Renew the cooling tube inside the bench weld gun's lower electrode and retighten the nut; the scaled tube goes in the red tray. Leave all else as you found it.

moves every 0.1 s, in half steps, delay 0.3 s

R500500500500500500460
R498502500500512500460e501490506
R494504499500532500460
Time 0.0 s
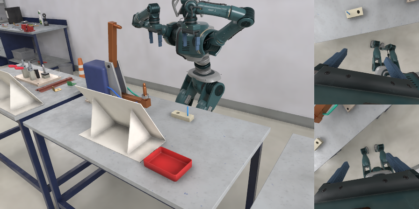C526 R490598670500600500452500588110e460568734 L540593613500600499453501588110e613556613

R487508499500558500464
R483510497500580500500e501484516
R479512498500592500500
R477514499500596500500
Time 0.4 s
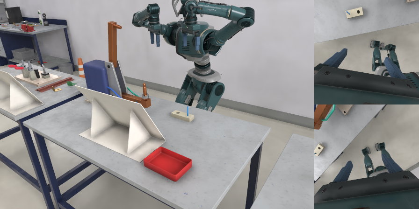C526 R489599670500600500474500597078e460566736 L540593613500600499453501588110e613555613

R473520498500596500500
R469522498500596500500
R467522497498598500500
R467522497498598500500e501488516
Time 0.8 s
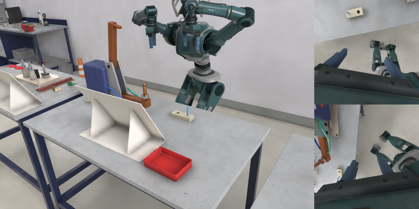C526 R484602669500600501542499591060e460563739 L540593613500600499453501588110e613556613

R467524497500596500500
R467522499500596500500
R467522497500596500500
R465522497500598500500
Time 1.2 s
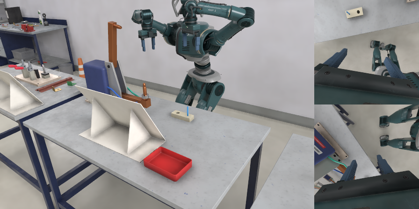C526 R477607669500600500592500539060e460562742 L540593613500600499453501588110e613556613

R465524497500598500500
R467524497500596500500e505490505
R467524497500596500500
R467522497500598500500
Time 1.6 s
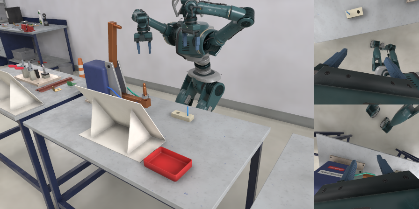C526 R469612668500600500595500469060e460561743 L540593613500600499453501588110e613556613

R467524499500598500500
R467522497500596502500
R469520498500596500500
R473520498500596500500
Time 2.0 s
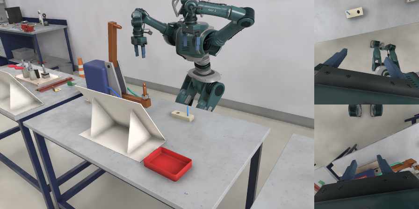C526 R462617668501600500551500414060e461559743 L540593613500600499453501588110e613556613

R473516500500598500500e511488494
R479514498500596500500e515484493
R483510497500584500500
R487508499500564500500
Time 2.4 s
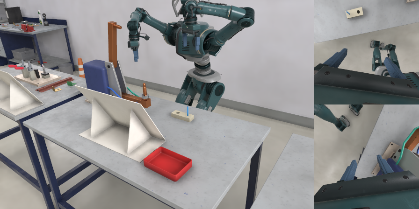C526 R456622668500600500481500402060e462558742 L540593613500600499453501588110e613556613

R494506499500540500500
R498502500
hold
R500500500500500500500
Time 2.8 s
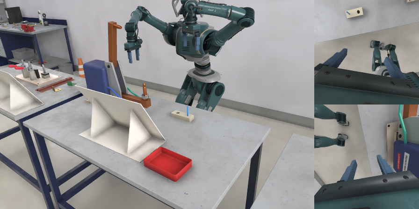C526 R453623667500600500437500422060e464556741 L540593613500600499453501588110e613556613

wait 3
L502502498500498502500
L505506493503496503500
L508510488505494505500
L509516484508490507500e518528490
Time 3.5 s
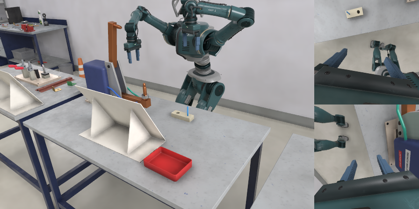C526 R453623667500600500436500423060e464556741 L540593613500600499453501588110e613556613

L508522482510488508500e520536488
L506526480512488510500e521546483
L504532481515488511500e518556480
L498538482517488513500
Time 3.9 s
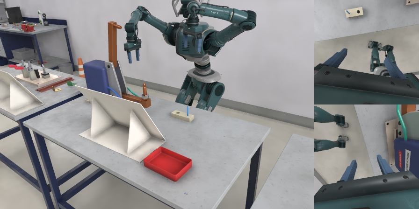C526 R453623667500600500436500423060e464556741 L542595610496600504448494585110e617562610

L493544487519490512500
L484550493519492510500e500574471
L473552500520494508500e489580466
L463552508520498508500e474582463
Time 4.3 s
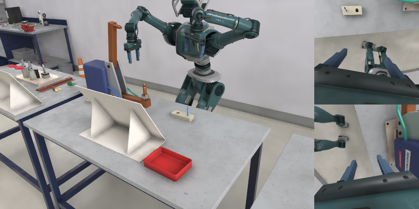C526 R453623667500600500436500423060e464556741 L542603606486598515442480579110e620576605

L453552518518502506500e462574463
L443550529515508505500
L435544538513510503500e435560465
Re500494498 L432538545508514500500e425548467
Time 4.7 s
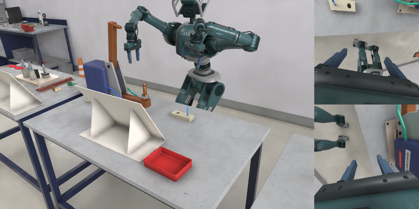C526 R453623667500600500436500423060e464556741 L535614607479593529441464573110e615593598

L430534554504518499500e418532468
L429526562500520498500e408518472
L434522565495520495500e401506478
L442518562489520494500e409490485
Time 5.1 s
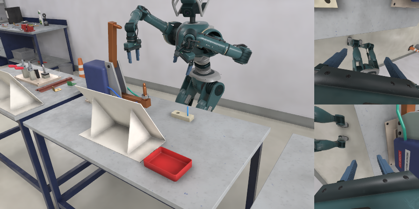C526 R453623667500600500436500423060e464556741 L522623616481590539448458574110e599603591

Re498500500 L449516558485520495500e410478492
L455514557483518496500e415470496
Re500502500 L463512549479516496500e423464502
L469510539477514497500e428456509
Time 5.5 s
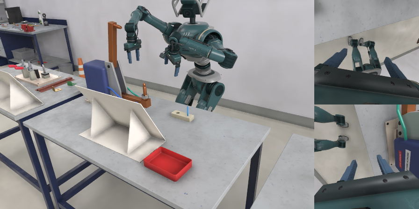C526 R453623667500600500436500423060e464555741 L508628629490593536459464584110e578602588

L476510532477512497500e441456511
L481508525477510497500e450454513
L485506517479508496500e454458516
L488504511481506498500e466466513
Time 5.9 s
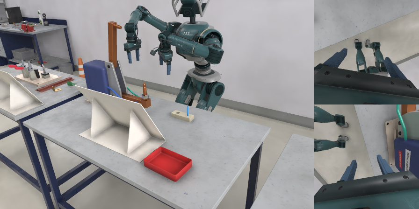C526 R453624667500600500436500423060e464556741 L501631639497598520468480593110e563593589

L491504506485504499500e474468514
L493504504487504499500e480476510
L497502503492502500500e487486507
hold
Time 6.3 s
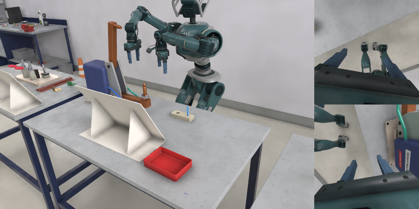C526 R453623667500600500436500423060e464556741 L498632643500600505473495596110e555585592

L500500500
hold
hold
hold
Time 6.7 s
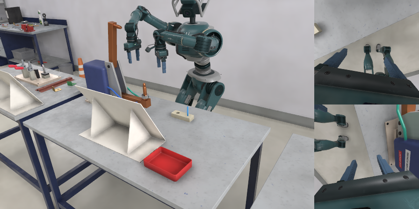C526 R453623667500600500436500423060e464556741 L497632643500600500474500597110e553583593

B501502501
B502507503
B504513506
B506518509
B508523511
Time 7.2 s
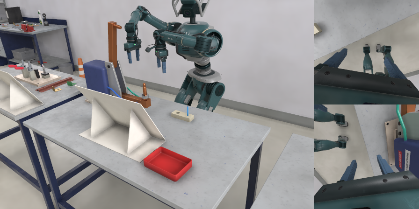C526 R453623666500600500436500423060e464556739 L497632642500600500474500597110e554583592

B510527513
B511530514
B511533516
B511535517
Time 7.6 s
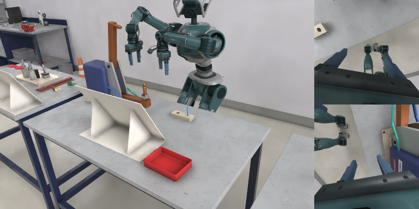C526 R457623653500600500439500421060e466556727 L501632630500600500471500596110e560583582

B512537517
B513537517
B513537517
B512535517
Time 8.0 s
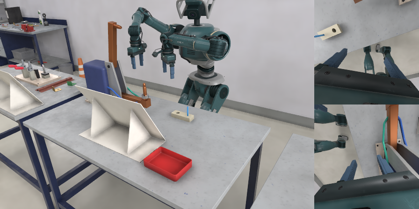C526 R463623632500600500443500418060e468556706 L509632612500600500466500594110e569583567

B511533516
B510530515
B509527513
B507522510
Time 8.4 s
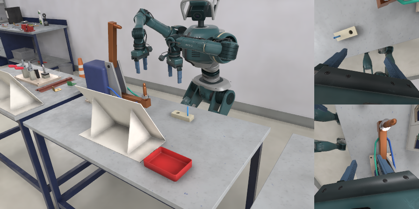C526 R471623611500600500447500415060e472556686 L517632593500600500462499592110e580583551

B506518508
B505513506
B503507504
hold
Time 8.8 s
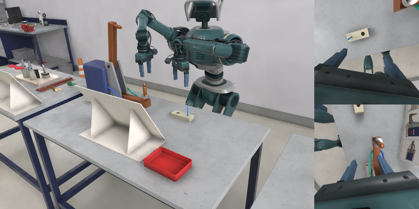C526 R476623598500600500450500414060e475556672 L523632581500600501459499591110e587583542

hold
hold
hold
hold
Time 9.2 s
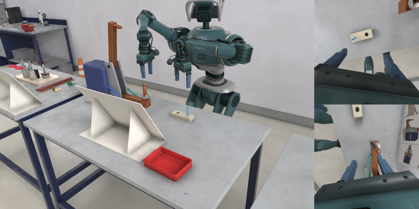C526 R477623595500600500450500413060e475556670 L525632579500600500458500591110e589583540

hold
R490504480
R479510459
R475514450
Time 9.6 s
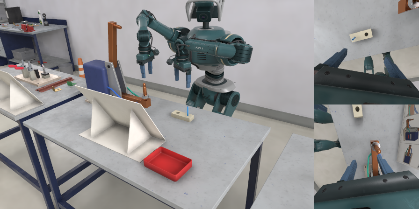C526 R477623595500600500450500413060e475556670 L525632579500600500458500591110e589583540

R476512456
R486506474
R496502491
hold
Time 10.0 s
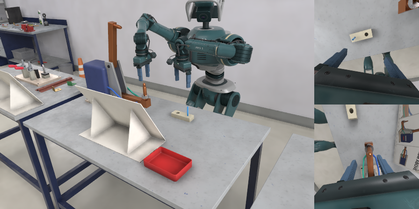C526 R472626586501600500450501413060e477562661 L524632579500600500458500591110e589583540

hold
R502520500500508500492
R506546501500516500500
R508574500500526500500
R506586501500534500500
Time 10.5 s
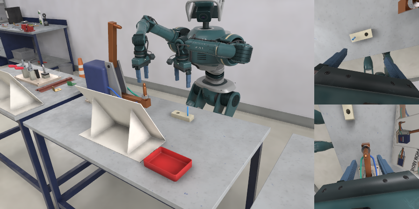C526 R472626585500600500450500414060e477563660 L525632579500600500458500591110e589583540

R502578500500538500500
R500556500500536500500
R502542500500530500500
R502534500500520500500
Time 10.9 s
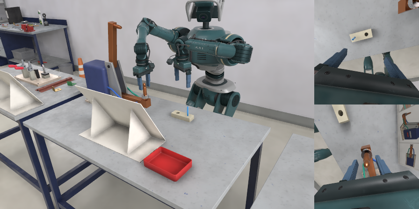C526 R473642585500600500433500426052e476568658 L525632579500600500458500591110e589583540

R500520500500510500500
hold
hold
hold
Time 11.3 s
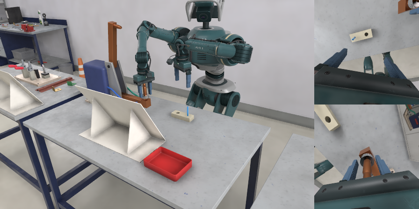C526 R474651585501600500420501440052e476571656 L525632579500600500458500591110e589583540

hold
R500500500500500500460
R500500500500500500460
R500500500500500500460
R500500500500500500461
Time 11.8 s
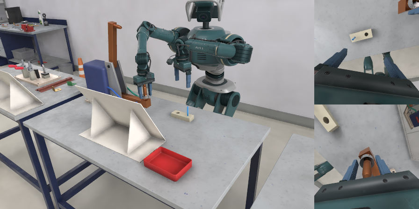C526 R473651585500600500419500441047e476571656 L525632579500600500458500591110e589583540

R500500502500494500500
R500500502500458500500
R500500500500418500500
R500500500500398500500
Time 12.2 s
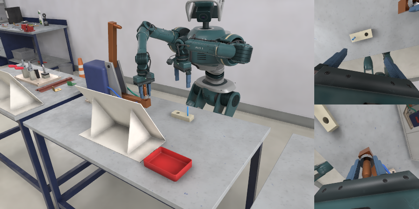C526 R473651585500600500420500439038e476571656 L525632579500600500458500591110e589583540

R500500500500396500500
R500500500500396500500
R500500498498396500500
R500500498498394500500e493510504
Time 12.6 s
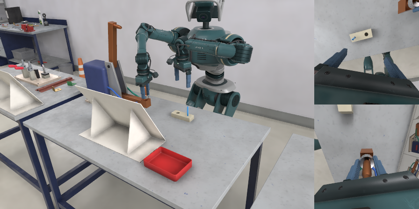C526 R474651585500600500476500403038e473574657 L525632579500600500458500591110e589583540

R499500496498396500500
R499500496498396500500
R499500496498394500500
R499500494498394500500
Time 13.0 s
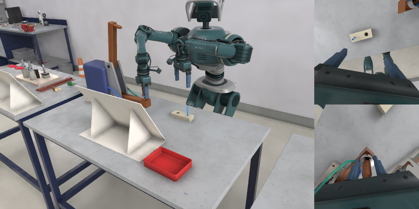C526 R473651586500600500551500414038e471577658 L525632579500600500458500591110e589583540

R501500494498396500500
R501498494498396500500
R501498494500394500500
R503498493500396500500
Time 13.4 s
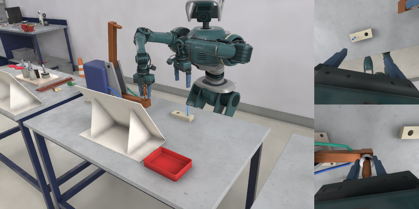C526 R473651586500600500597500474038e469581659 L524632579500600500458500591110e589583540

R503498493498394500500e498508498
R505498493498394498500
R505498495498396498500
R505498495498394498500
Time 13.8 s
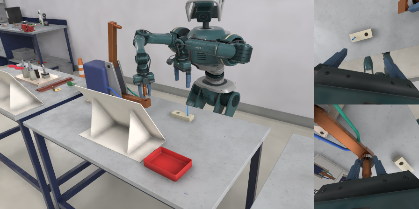C526 R473651586500600501587500550038e468583660 L524632579500600500458500591110e589583540

R507498494500394498500
R507498496500394498500
R507498496500394498500e500506498
R507498496500394498500e502500498
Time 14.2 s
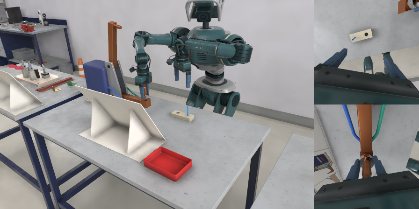C526 R473651586499600500527500596038e467586660 L524632579500600500458500591110e589583540

R508498498500394498500e500506498
R508496498500394500500
R506494501502394500500
R506494501502394500500
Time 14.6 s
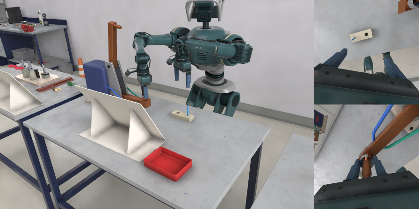C526 R473650585499600500451500587038e467587660 L524632579500600500458500591110e589583540

R506492501502402500500
R504492501502438500500
R504492501502478500500
hold
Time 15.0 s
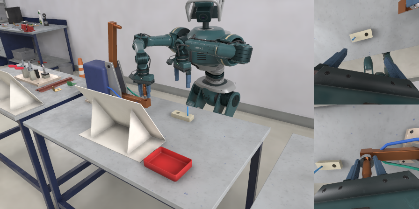C526 R473650585500600499405500530038e466589660 L524632579500600500458500591110e589583540

hold
R504494501502546500515
R504496501502590500508
R504498501500608500500e504484499
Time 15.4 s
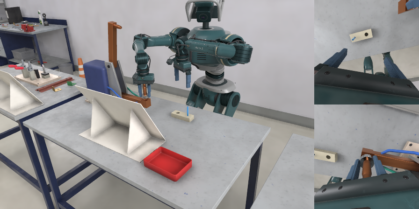C526 R473650585500600499402500520038e466590660 L524632579500600500458500591110e589583540

R500502502500610500500
R500502500500610498500
R500500500500612500500
R500500500502610500500
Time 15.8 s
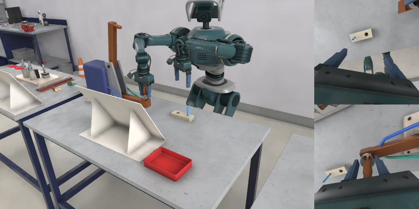C526 R473650585500600500440500580046e467587660 L525632579500600500458500591110e589583540

R500500500500610498500
R500502500500610500500
R500500500500610500500e504484501
R500500500500610500500
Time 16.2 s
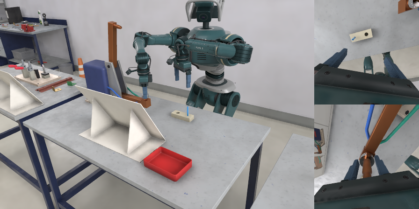C526 R473650585500600500518500598046e467586660 L525632579500600500458500591110e589583540

R500498500500610500500
R500500500500610500500
R500500500500610500500
R500500500500610500500
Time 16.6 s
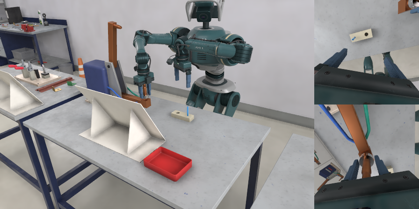C526 R473650585500600500584500555046e468583659 L525632579500600500458500591110e589583540

R500500500500612500500e508480498
R500500500500610500500
R500498500500610500500
R500500500500608500500
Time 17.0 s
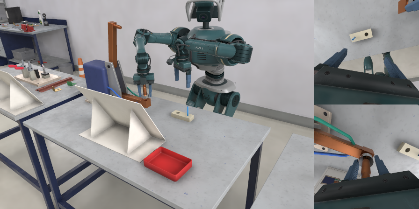C526 R473650585500600500597500476046e469581659 L524632579500600500458500591110e589583540

R500500500500608500500
R500500500500610500500
R500500500500610500500
R500500500500612500500e515478495
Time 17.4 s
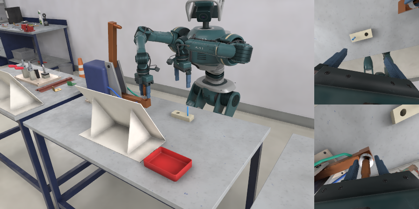C526 R473650585500600500549500413046e471577658 L525632579500600500458500591110e589583540

R500500500500610500500
R500498500500610500500
R500500500500610500500
R500500500500610500500
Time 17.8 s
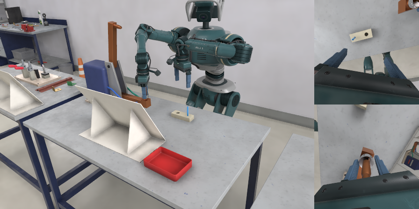C526 R473650585500600500470500405046e474573657 L525632579500600500458500591110e589583540

R502500500500602500500
R500498500500564500500
R500500500
hold
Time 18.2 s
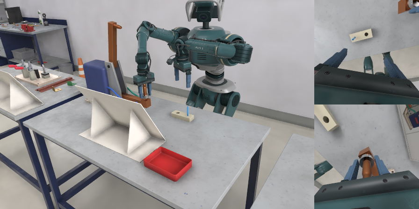C526 R473650585500600500411500455046e477570656 L525632579500600500458500591110e589583540

hold
R500500500500454500460
R500500500500410500460
R500500500500392500460
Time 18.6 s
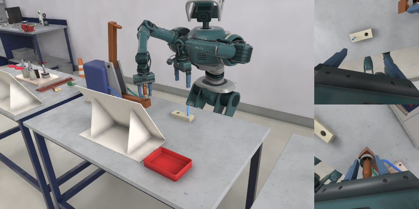C526 R473650585500600500407500464046e477569656 L524632579500600500458500591110e589583540

R500500500500390500490
R500500498500390500490
R498500498500390500490
R498500498500388500500
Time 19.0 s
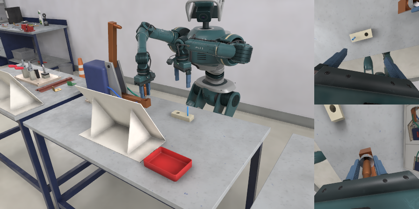C526 R473650585500600500454500411039e474573657 L525632579500600500458500591110e589583540

R497500497500390500500e494512501
R497500497500392500500
R497500497500390500500
R499500494500390500500
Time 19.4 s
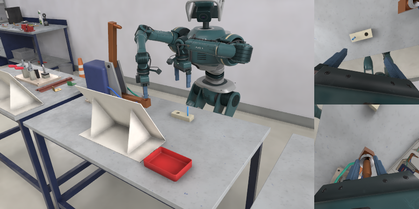C526 R473650586500600500533500406039e471576659 L525632579500600500458500591110e589583540

R499500494498388502500
R499500494498390502500
R501500494498390500500
R501500494498390500500
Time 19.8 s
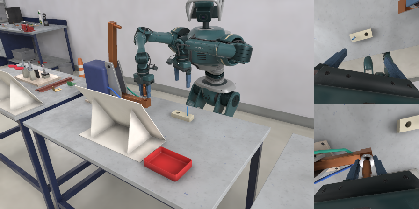C526 R473650586500600501591500460039e470580659 L524632579500600500458500591110e589583540

R501500494498390500500
R503500493498388500500e499506496
R503500493498390500500
R505500493498390500500
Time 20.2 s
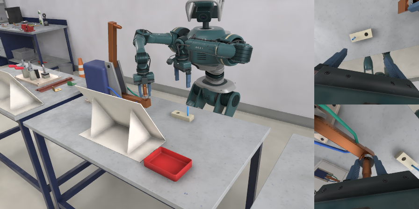C526 R473650586500600501592500539039e468583660 L524632579500600500458500591110e589583540

R505500495500390500500
R505500495500388498500
R505500495500388498500
R505500497500388498500
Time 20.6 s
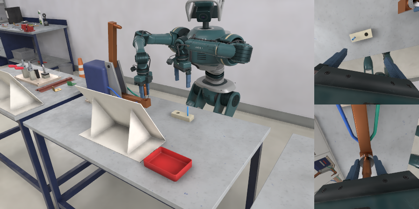C526 R473650586499600501536500593039e468585660 L524632579500600500458500591110e589583540

R505500497500390498500
R506498499500390500500
R506498499500390500500
R504496499502388500500e502502498
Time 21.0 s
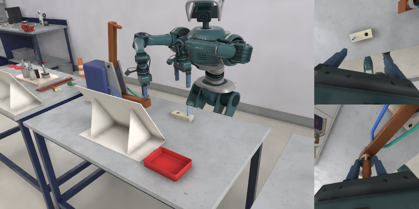C526 R473650585499600500456500590039e467588660 L524632579500600500458500591110e589583540

R504494499502396500500
R504494499500436500500
R502494502500476500500
hold
